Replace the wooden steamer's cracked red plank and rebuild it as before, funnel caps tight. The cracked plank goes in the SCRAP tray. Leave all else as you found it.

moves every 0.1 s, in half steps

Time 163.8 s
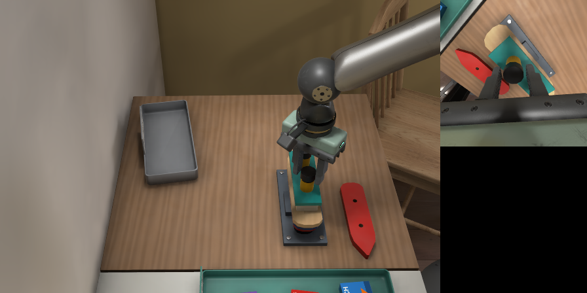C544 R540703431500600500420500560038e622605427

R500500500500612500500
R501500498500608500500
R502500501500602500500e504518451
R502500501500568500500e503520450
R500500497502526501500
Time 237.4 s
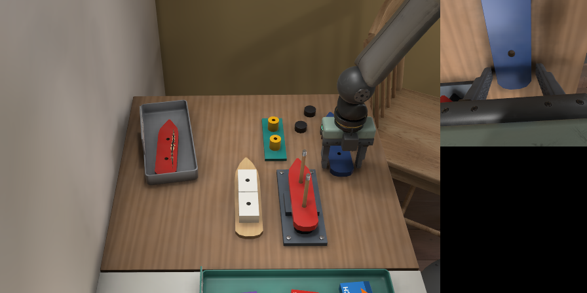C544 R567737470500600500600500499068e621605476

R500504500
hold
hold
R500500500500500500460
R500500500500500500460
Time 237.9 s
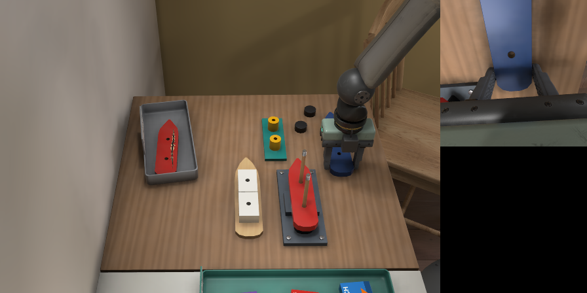C544 R567737470500600500600500499053e621606476

R500500500500500500460
R500500500500500500490
R500496500500500500490
R500478500500500500490
R498454499
R495428493
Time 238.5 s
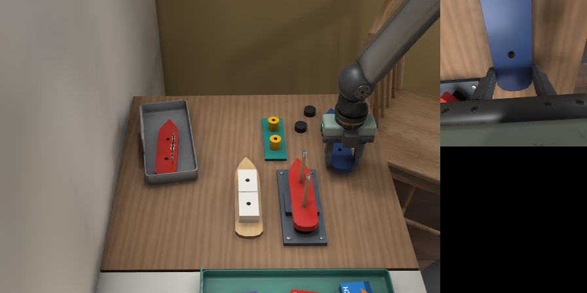C544 R567732470500600500600500499053e624603475

R492408485
R485402472
R477408459501500498500
R470420446503500497500
R463432435
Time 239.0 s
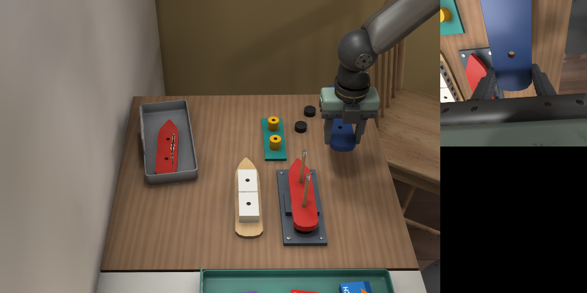C544 R562708461501600501600499499053e634595468

R456448424503498497500
R453460419
R451474412501500498500
R450484411503500500500
R450494411504500498500
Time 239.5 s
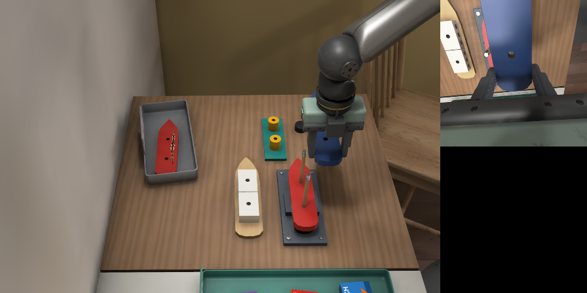C544 R549698439503600503600497500053e625599460

R453500416
R462506434501500498500
R473506454
R488504477
hold
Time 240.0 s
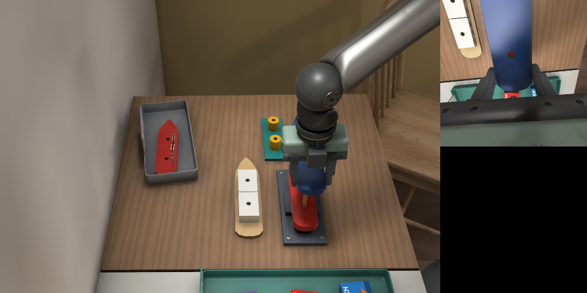C544 R540699423505600504600495500053e615606453

R499498502
hold
R500502500
R500512500
R500522500
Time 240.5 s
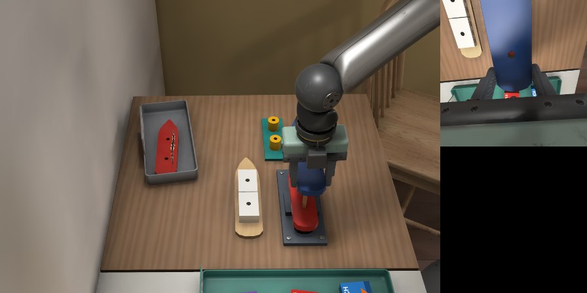C544 R540700423504600504600496500053e615607453

R500524500
R500522500
R500522500
R499520502
hold
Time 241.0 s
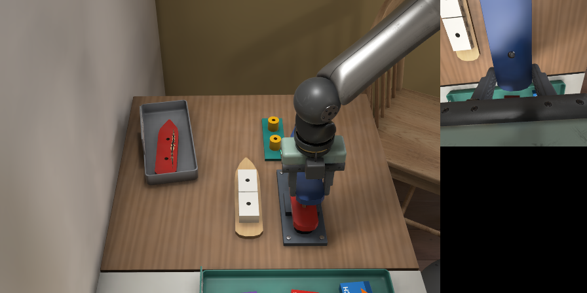C544 R540706423504600504600496499053e613609453

R498502499
hold
hold
R500522500499500502500
R500548500497500503500
R500570500496500505500
